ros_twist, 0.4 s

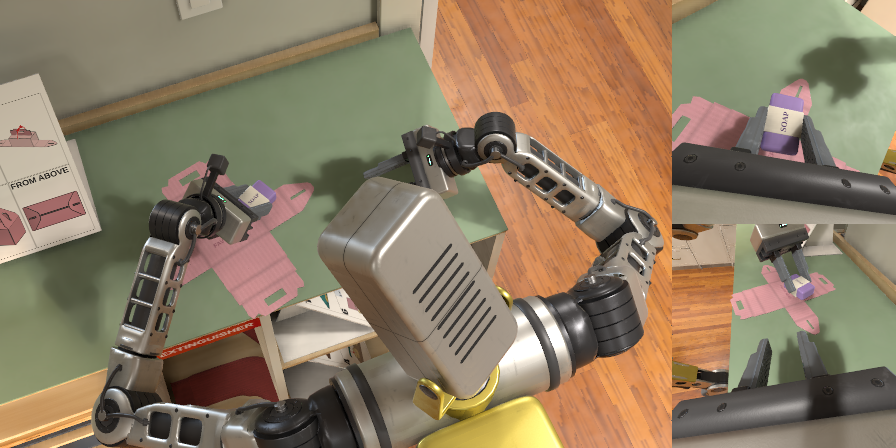R 420 -52 1012, 21 84 -50, 97 -11 22, 33. L 499 133 962, 32 -63 -70, -89 -45 0, 40. Base. Camera -287 266 2481, 41 -14 -90, -38 -93 -2

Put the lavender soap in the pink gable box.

right_twist: {linear: {x: 0.111, y: 0.200, z: -0.064}, angular: {x: -0.24, y: 0.28, z: 0.42}}
right_gripper: {position: 0.033}
left_twist: {linear: {x: -0.038, y: 0.117, z: -0.034}, angular: {x: -0.01, y: 0.00, z: -0.45}}
left_gripper: {position: 0.000}
cmd_vel: {linear: {x: 0.000, y: 0.000}, angular: {z: 0.000}}
